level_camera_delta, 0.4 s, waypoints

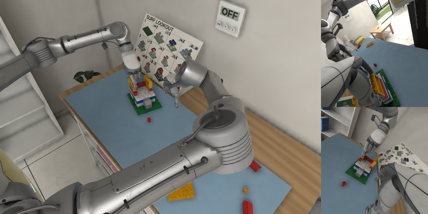R 45 639 658, 0 100 0, -38 0 92, 51, tips 11 5 134, 16 97 135, 7 47 80, -11 44 71. L -133 665 784, 0 100 0, -48 0 88, 38, tips 12 -13 134, 16 -86 135, 7 -49 68, -11 -47 60. Base. Camera 1585, 0 73 69, 100 0 0

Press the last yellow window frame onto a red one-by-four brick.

R500500500500500500501t500499500i500500500m500500500r500500500 L501502499500501500485t502467493i504531492m500500500r500501500 B500500500
